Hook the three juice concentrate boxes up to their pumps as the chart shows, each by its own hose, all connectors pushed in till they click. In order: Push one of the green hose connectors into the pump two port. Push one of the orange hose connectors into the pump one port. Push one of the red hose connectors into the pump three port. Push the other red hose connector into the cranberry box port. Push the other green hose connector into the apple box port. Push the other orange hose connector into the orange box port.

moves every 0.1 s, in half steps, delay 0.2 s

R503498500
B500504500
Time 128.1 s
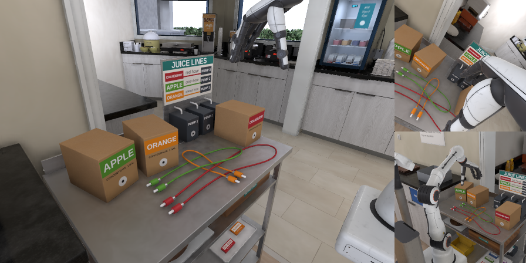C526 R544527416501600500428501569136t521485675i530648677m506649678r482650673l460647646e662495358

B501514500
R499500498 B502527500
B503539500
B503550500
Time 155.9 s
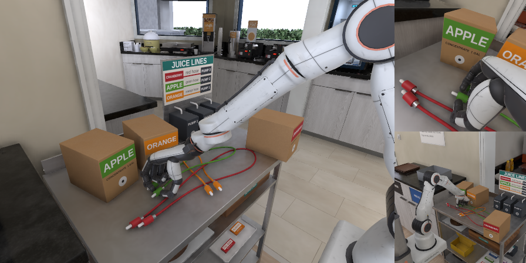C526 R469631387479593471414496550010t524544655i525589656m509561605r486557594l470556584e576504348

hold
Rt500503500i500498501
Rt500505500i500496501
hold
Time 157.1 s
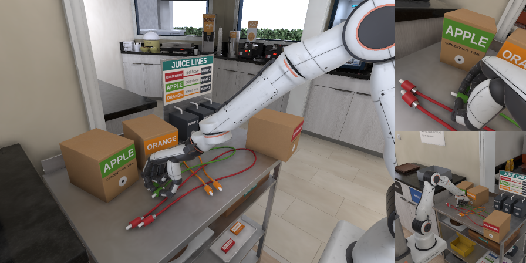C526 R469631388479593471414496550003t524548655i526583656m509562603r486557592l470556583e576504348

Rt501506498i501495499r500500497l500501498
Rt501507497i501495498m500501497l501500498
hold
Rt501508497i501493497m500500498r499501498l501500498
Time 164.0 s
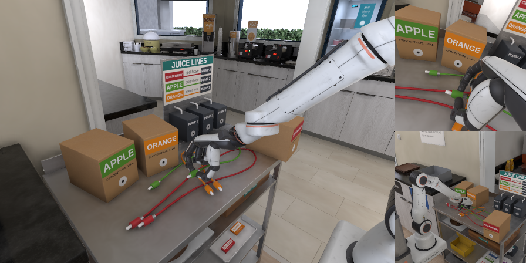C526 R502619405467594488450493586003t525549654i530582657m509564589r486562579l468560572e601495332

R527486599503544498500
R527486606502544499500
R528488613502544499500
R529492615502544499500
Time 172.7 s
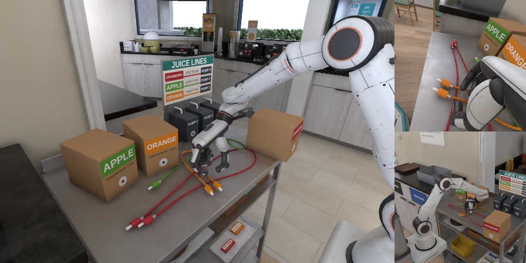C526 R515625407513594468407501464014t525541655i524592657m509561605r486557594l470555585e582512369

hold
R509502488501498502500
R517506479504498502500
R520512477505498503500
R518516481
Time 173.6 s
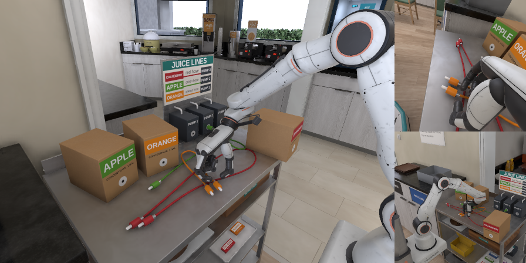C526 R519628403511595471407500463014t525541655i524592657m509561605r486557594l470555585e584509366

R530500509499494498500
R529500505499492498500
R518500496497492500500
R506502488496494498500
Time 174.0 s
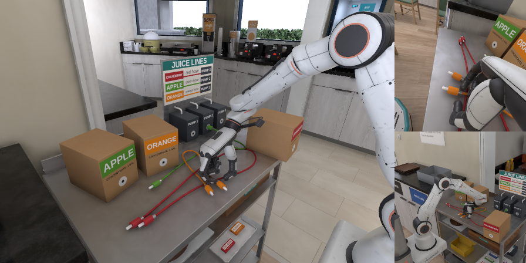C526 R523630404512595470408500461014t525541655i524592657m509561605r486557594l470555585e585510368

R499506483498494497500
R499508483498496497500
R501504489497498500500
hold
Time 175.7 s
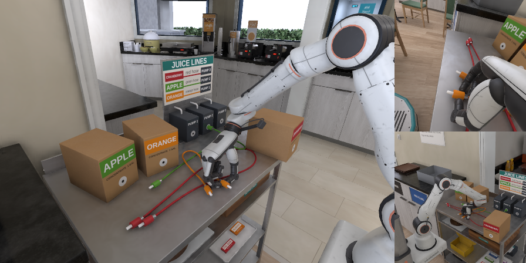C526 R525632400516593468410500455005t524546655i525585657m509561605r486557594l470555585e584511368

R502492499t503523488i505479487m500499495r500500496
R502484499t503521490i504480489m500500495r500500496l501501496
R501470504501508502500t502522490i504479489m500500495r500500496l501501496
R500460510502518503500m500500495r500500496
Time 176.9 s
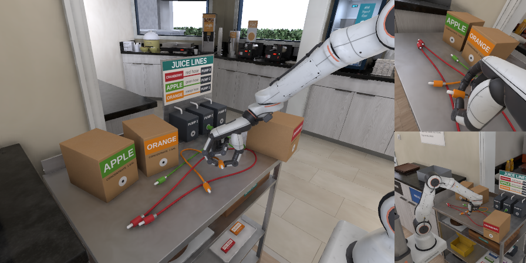C526 R522619414487595472403494524002t524549653i528583656m509562591r486558581l469558574e596500354

R495490555505568503500
R493494556504568502500
R493496559504568502500r500502499
R493496559504566502500
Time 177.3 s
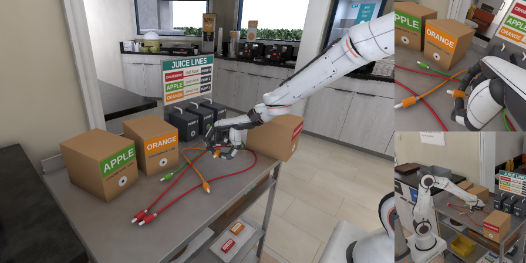C526 R520617426473595485427490568003t525549653i528583656m509564589r486560580l469559573e600497344

R494496548504556502500
R496498537503546500500
R496498534500540497500
R492494542500544500500
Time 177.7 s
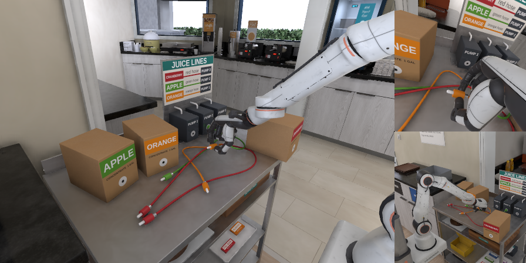C526 R519617438468595499464489593003t525549653i528583656m509564589r486561579l469559572e599497341

R489494554501554502500
R488494563501564502500
R488500563498568501500
R490506561497570502500
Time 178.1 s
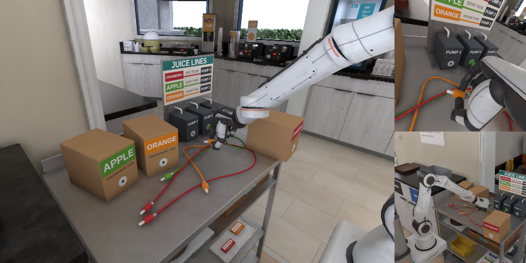C526 R517617449468594510500490599003t525549653i528583656m509564589r486561579l469559572e594498344

R489510560497568505500
R488510556497566505500
R488514553496564508500
R489524544496552508500
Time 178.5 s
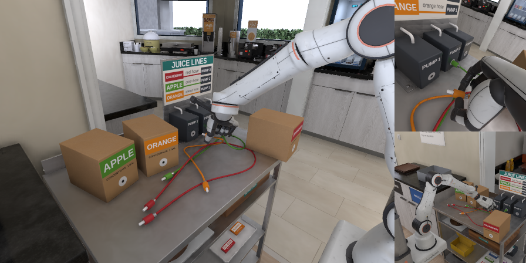C526 R515618464474594522555495583003t525549653i527583656m509564589r486561579l469559572e579506356

R489536531498532504500
R492534519501516502500
R496518508501506502500
hold
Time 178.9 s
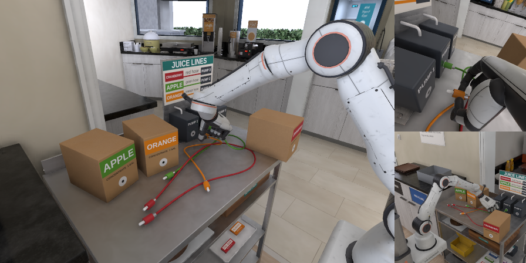C526 R513624472477594527575500566003t525549653i527583656m509564589r486561579l469559572e570514363

hold
hold
hold
Rt504521491
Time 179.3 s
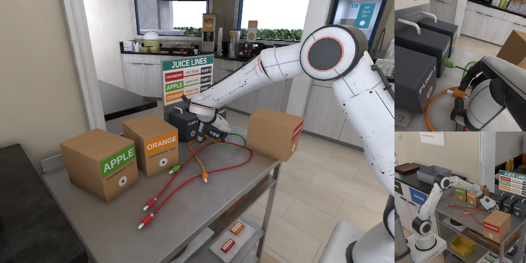C526 R513625472477593527576500565003t525549653i527583656m509564589r486561579l469559572e569516365

hold
R496498501498502497500
R484498505494506492500
R472498509490510487500
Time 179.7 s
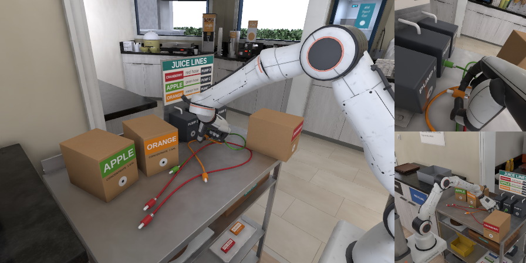C526 R513625472477593527576500565003t526549653i527583656m509564589r486561579l469559572e569516365

R467498510489510486500
R469498509489510489500
R473498511492506493500
R481500512496504495500
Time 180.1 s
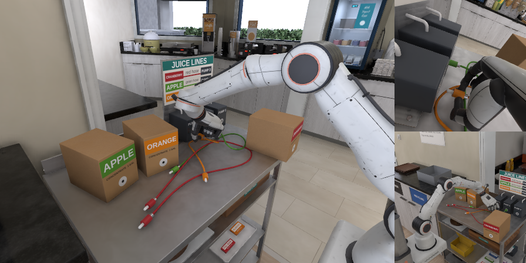C526 R507625474487597522580497559003t526549653i527583656m509564589r486561579l469559572e562524369

R489500511
R492498509
R497496505
hold
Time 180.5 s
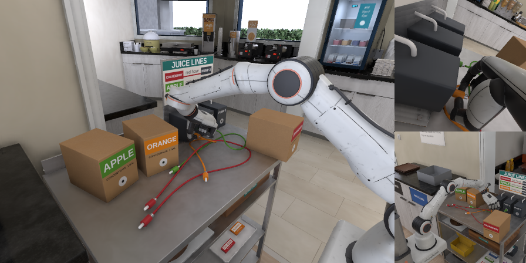C526 R503626476491598519582496557003t526549653i527583656m509564589r486561579l469559572e556532373

hold
hold
R499496506500500503500
R495496509495500507500
R490496513492498509500
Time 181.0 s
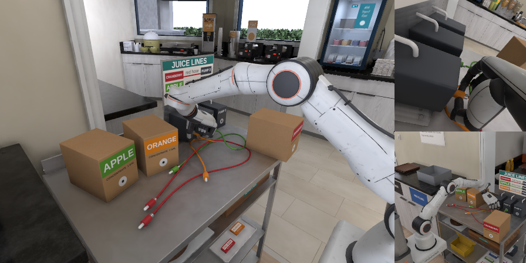C526 R503626476491598519582496557003t526549653i527583656m509564589r486561579l469559572e556532373

R484496515503498498500
R481494515516500485500
R482494509511500491500t504521490
R491496507498498504500
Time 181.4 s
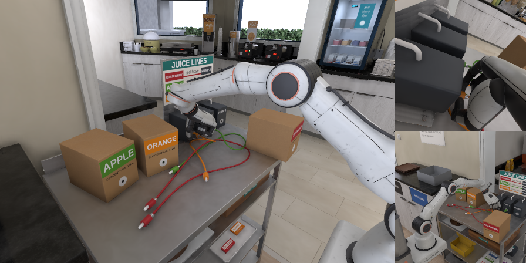C526 R502626478489598517582499557003t524549653i527583656m509564589r486561579l469559572e556535375

R497494505495498507500
hold
hold
R496496501500498500500t504515493i502483491
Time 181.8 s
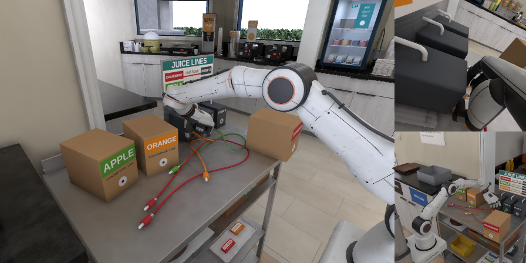C526 R500626479491598520582496557002t522550653i527583656m509564589r486561579l469559572e555536375

R497496500500496500500t501505498i500494497
R499496498501494502500t500499500i499500500
R502498499t500499500i500501500
R505498496501496502500t500498500
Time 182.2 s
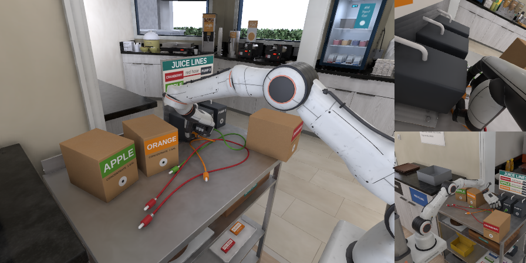C526 R500625479490598520581496558003t522549653i527584656m509564589r486561579l469559572e555536375

R506498495501496502500t500498500i500501500
R507490492504494502500t500494500i499506499m500499502r500499502l500499502
R508480491504490502500t501493500i498507499m500499508l500500504
R510470487505488503500t502495501i498506500m500497511r500497508l501497507
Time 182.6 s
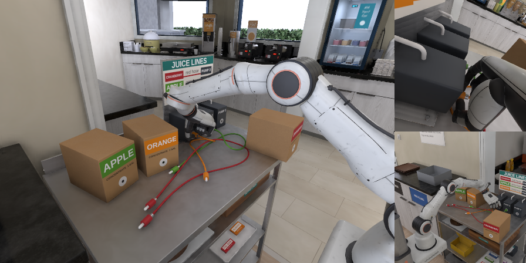C526 R501625478488597521579497561008t521546653i527587657m509564590r486561580l469559573e557531373

R512466483504488505500t502498501i498502500m499498511r500498505l501499504
R513456464502482503500t502500501m499500508r500496506l501497507
R511448443503476500500i500499500r500497505l501499506
R505458412502472496500m500501503l501498504
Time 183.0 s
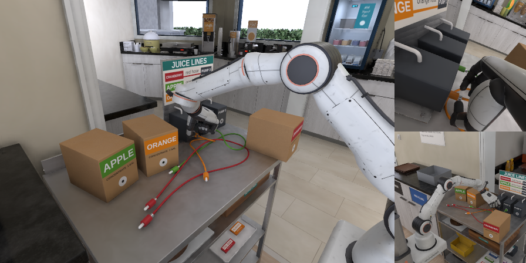C526 R503618474483596522572496570015t524541654i524593656m509561602r486558587l469557579e564520367

R496476388501468492500r500500503l501500502
R487490380505460491500r500501502
R480496381509450493500
R475500385509440495500r500501502
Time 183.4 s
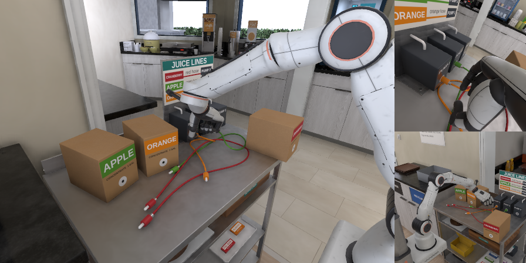C526 R502612452482596521551491585015t524541655i525592656m509562605r486556592l470556584e574507351

R472502390509436498500
R469506387504432502500
R468506385501432504500
R468506385497432505500
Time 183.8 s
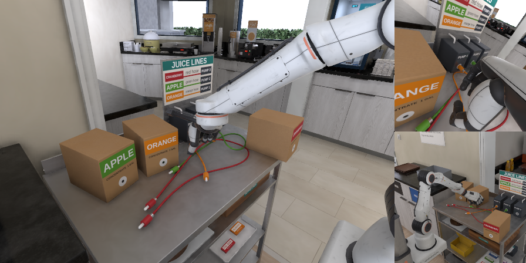C526 R496612431476595520513483598015t524541655i525592656m509562605r486557593l470556584e583500340

R466504386494434505500
R467504394491438505500
R468504398490440503500
R462506400488440497500
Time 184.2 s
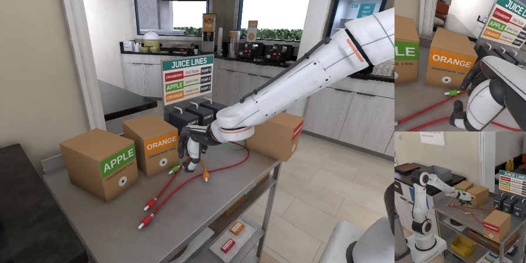C526 R487613402467594502460484590015t524541655i525592656m509562605r486557593l470556584e596495331

R454510399485438494500
R444516407485438491500
R446526418487444487500
R456534441491460489500
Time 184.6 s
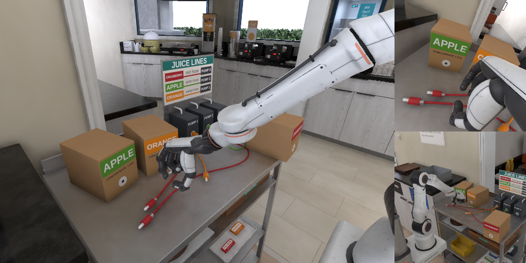C526 R480616381474595483427492568015t524541655i525592656m509562605r486557593l470556584e596496331

R474538467495480497500
R490524490497494502500
hold
R498496504
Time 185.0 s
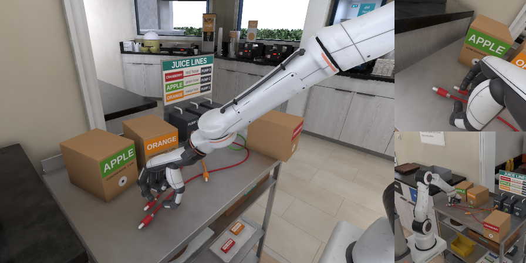C526 R473625369487595473412501548015t524541655i525592656m509562605r486557593l470556584e585499336

hold
hold
hold
hold
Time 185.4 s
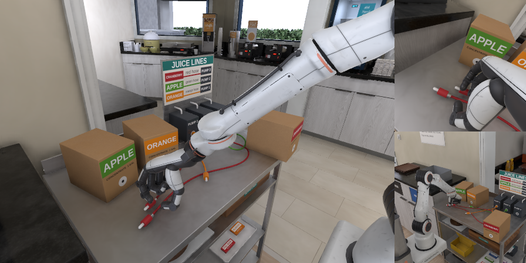C526 R473625369486595473413500548015t524541655i525592656m509562605r486557593l470556584e584499337

R501498502
hold
R501498502
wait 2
R488502479504502502500
R475506459508502501500
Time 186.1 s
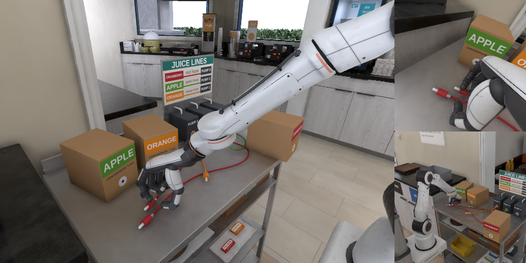C526 R472625369485595473413500549015t524541655i525592656m509562605r486557593l470556584e584499337

R477516457508502501500
R485524471507502502500
R495528484
R498524494
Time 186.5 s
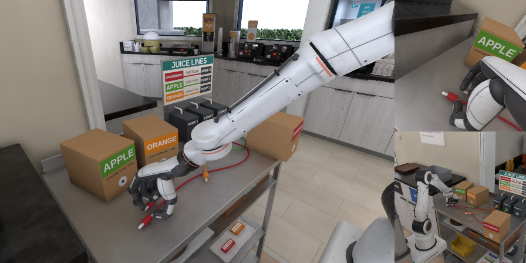C526 R468629362484596479413497550015t524541655i525592656m509562605r486557593l470556584e581500335

R501512502
hold
hold
hold
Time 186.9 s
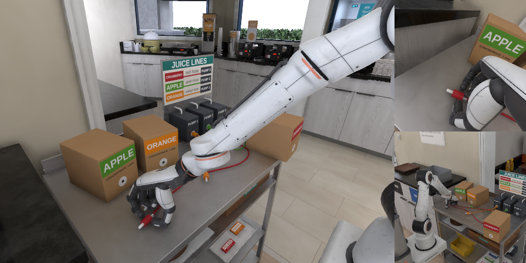C526 R467632361484596479413497550014t525542654i525592656m509562605r486557593l470556584e578501336

Rt499504501i500495500
hold
Ri500495500
Rt500502500i501495500
Rt500502500i501495500
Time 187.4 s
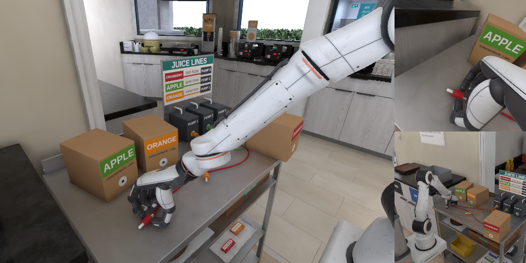C526 R467632361484596479413497550009t525545654i525588657m509562605r486557593l470556584e578501335

Ri501495500
Rt500498500i500499499
Rt500507497i501492496m500500498r499501498l500500499
Rt502516493i503484491m500499495r500500496l500500496
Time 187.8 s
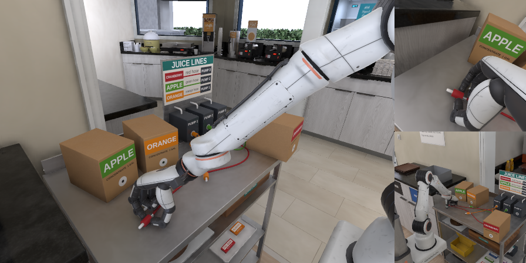C526 R467632361484596479413497550006t525546654i526584657m509562605r486557593l470556584e578501335

Rt502523490i504479488r500500496l501500496
Rt502520491i503482490m500500495r500500496l501501496
Rt502517493i503484492m500500495r500500496l501501496
Rt501512496i502488495r500501496
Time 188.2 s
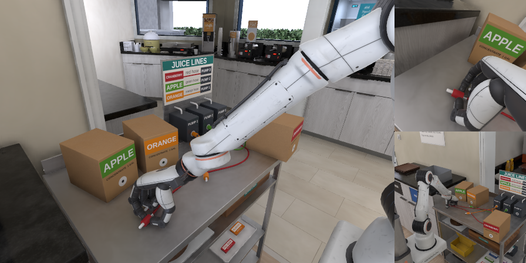C526 R467632361484596479413497550002t525548653i526582655m509561601r486557589l470556581e578501336

Rt502509497i502490496m500500496r500501496l500501497
Rm500500496r500501496l500501497
Rm500500496r499501496l500501497
R503496500t501510496m500500496r499501496l500501497
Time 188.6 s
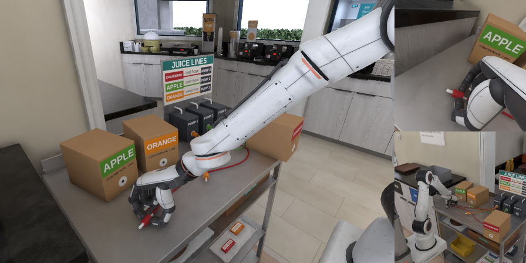C526 R467632361484596479413497550003t524548654i526583656m509561595r486557585l470557577e578501336

R503494500
R503494500m500502498r500502498l500501498
R502494499
R502492499
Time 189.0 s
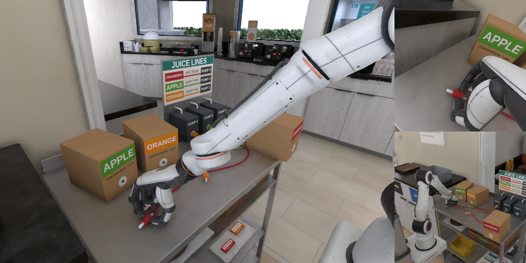C526 R467632361484596479413496550003t525548654i526583656m509562590r486558580l469559573e579500335

R503490500m500501499r499502499
R503486500
R503482500
R511478507500504500500
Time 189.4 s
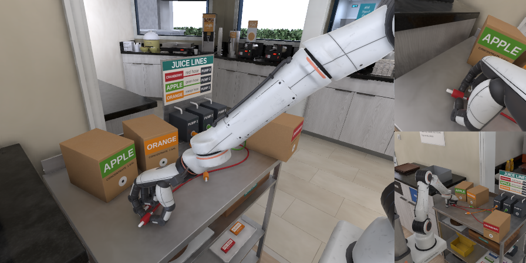C526 R467630361484596479413496550004t525548654i526583656m509564589r486560579l469559572e579500335

R527474515501510502500
R552470528502518503500
R579472545504530502500t502511495i502489494
R597474558507538502500t502513494i502486493
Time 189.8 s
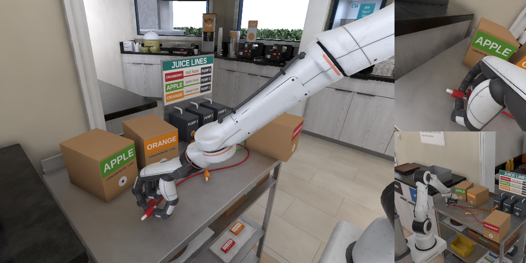C526 R472624365481596481418495556004t524548654i526583656m509564589r485561579l469559572e587497332

R603478566507540502500t503516493i503484492
R597484571506540501500t503518492i503482490
R587490582506542498500t503520491i504480489
R573490593505540496500t503522489i504478487
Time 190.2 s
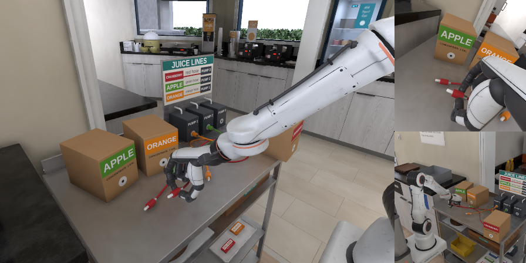C526 R492618379474596492438490578004t525548654i526582656m509564589r485561579l469559572e604494326

R562492604505540496500
R550492608505540496500
R541492613505538496500
R536490617503536498500
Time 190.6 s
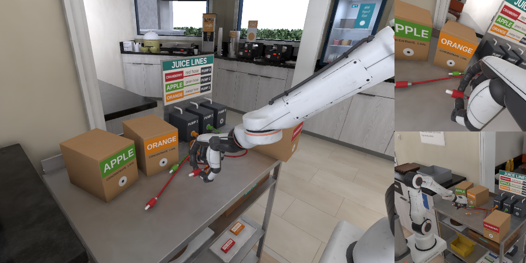C526 R504615398473596501460488591003t524549653i529582656m509564589r485561579l469559572e607494325

R534490618503536498500
R532490615503534498500
R532488618503534498500
R533490616504534499500t505522490
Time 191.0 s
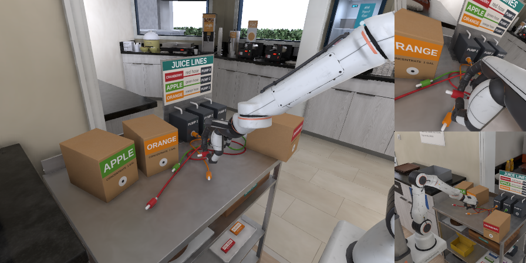C526 R512614423475597508484488598003t524549653i529582656m509564589r485561579l469559572e601495330

R534488618504534502500
R536490617503534500500
R538492616503534500500
R539498614503534500500
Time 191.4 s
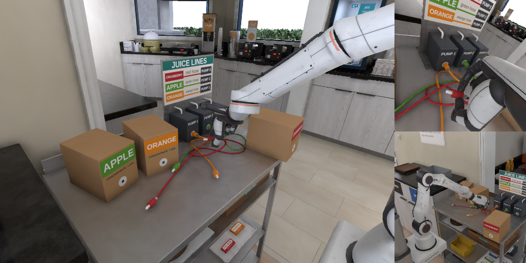C526 R519612449477596514508488599003t524549653i529582656m509564589r485561579l469559572e594497341

R544502613501534502500
R548506612498534501500
R552512612497536502500t506522490
R556518606498536504500
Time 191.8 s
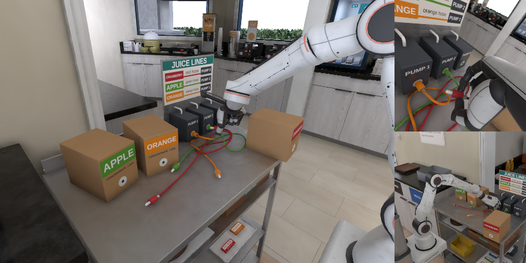C526 R529612477481597517535490593003t524549653i529582656m509564589r485561579l469559572e586505358

R559522607497536505500
R559524604497536505500
R556526596495532507500
R542532576498526507500
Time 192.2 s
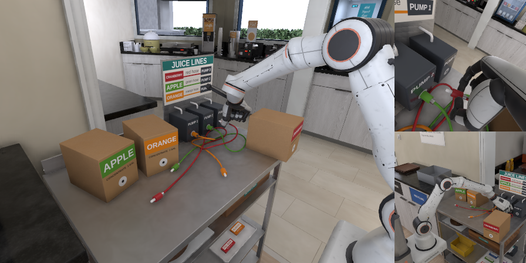C526 R540616497482597517556496583003t526549653i529582656m509564589r485561579l469559572e583512370

R520540548501514504500
R503534520503506500500
R499516506
hold
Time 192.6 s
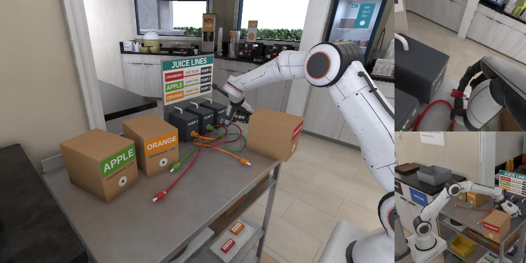C526 R546624511480596517569501573003t526549653i529582656m509564589r485561579l469559572e581524384

Rt504518492i500482489m500500499
Rt504514494i499485492m500501497r500502498l500501498
Rt503510497i499490495
Rt502510497i502491496m500500499r500501499l500500499
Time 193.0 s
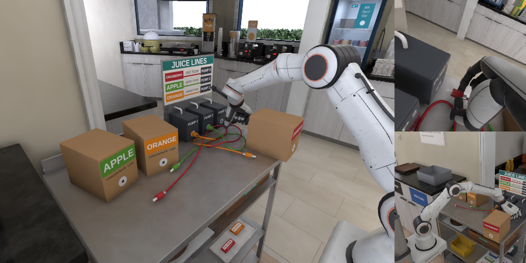C526 R546625511481596518569500572003t527548653i527582656m509564589r485561579l469559572e581526385

R500500497m500500501l501500501
hold
R500498497
Rt500509496i502490494m500499501r500499501l501499501
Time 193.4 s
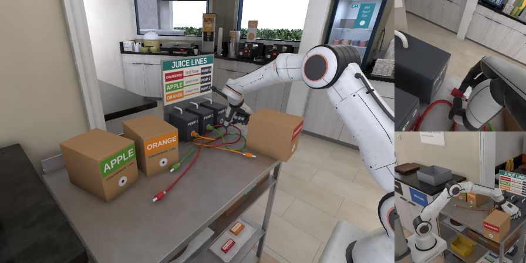C526 R546625511481596518569500572004t529548654i526583657m509565587r486562578l468560571e581526385

hold
R499498498500498500500
R497496502499492498500
R493496508499486498500
R493496511499484498500t499509497m500500501
